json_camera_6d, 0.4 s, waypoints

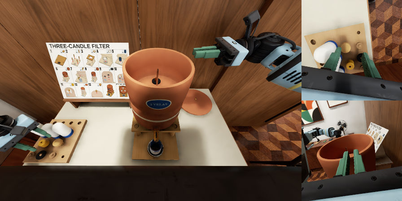R 157 -160 338, -100 6 3, -2 -77 63, 11. L -467 173 424, 12 66 74, -42 71 -56, 50. Base. Head 0 51. Camera 556, 0 -63 -78
{"right": {"position": [0.157, -0.160, 0.338], "rotation": [-0.062, -0.630, -0.774, -0.022, -0.775, 0.632], "gripper": 0.011}, "left": {"position": [-0.467, 0.173, 0.424], "rotation": [0.900, 0.245, -0.362, -0.420, 0.711, -0.564], "gripper": 0.050}, "base": [0.000, 0.000, 0.000], "head": [0.002, 0.888]}

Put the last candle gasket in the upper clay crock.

{"right": {"position": [0.158, -0.160, 0.339], "rotation": [-0.063, -0.630, -0.774, -0.022, -0.775, 0.632], "gripper": 0.012}, "left": {"position": [-0.533, 0.238, 0.457], "rotation": [0.784, 0.395, -0.480, -0.613, 0.619, -0.492], "gripper": 0.050}, "base": [0.000, 0.000, 0.000], "head": [0.002, 0.888]}
